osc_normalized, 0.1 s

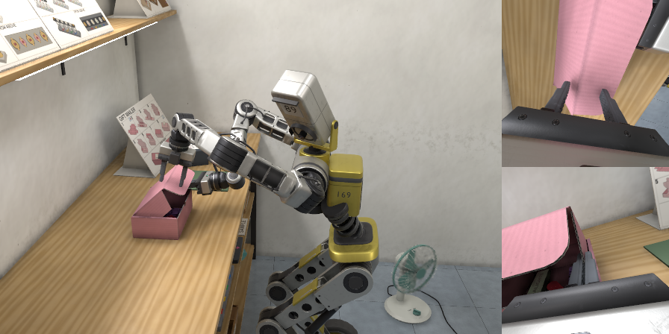R 523 1 103, 98 5 -17, 5 -100 -4, 2. L 502 148 187, 24 2 -97, -97 -8 -24, 56. Base. Camera -35 1635 863, 16 -91 -37, -98 -18 0

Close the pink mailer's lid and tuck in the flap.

[0.000, 0.000, 0.000, 0.000, 0.000, 0.000, 1.00, 0.061, 0.004, -0.050, -0.012, 0.087, -0.001, -0.02, 0.000, 0.000, 0.000]
